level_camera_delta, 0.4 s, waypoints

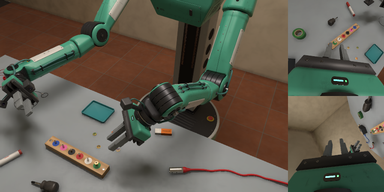R -360 550 542, 46 -11 -88, 42 90 12, 26. L -92 608 462, -72 67 -16, -21 1 98, 26. Camera 735, 0 68 74, 100 0 0

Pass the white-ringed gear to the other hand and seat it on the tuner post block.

R499500500 L507495501500500500500
